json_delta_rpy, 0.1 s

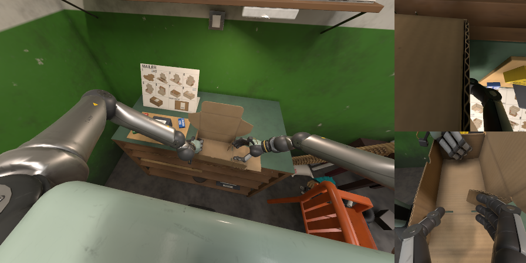R 505 -137 857, 2 75 -66, 100 1 4, 60, tips 0 -40 145, 23 39 147, 0 38 147, -23 38 147. L 529 107 834, 67 -3 -74, 5 100 0, 3, tips 0 8 143, 23 -13 145, 0 -13 146, -23 -12 146. Base. Head 11 54. Camera 124 13 1533, 57 12 -81, 20 -98 0

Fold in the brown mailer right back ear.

{"right": {"position": {"x": 2.1, "y": -15.2, "z": -0.6}, "rotation": {"roll": 0.1, "pitch": -0.1, "yaw": 2.5}, "grip": 0.52}, "left": {"grip": 0.00}}
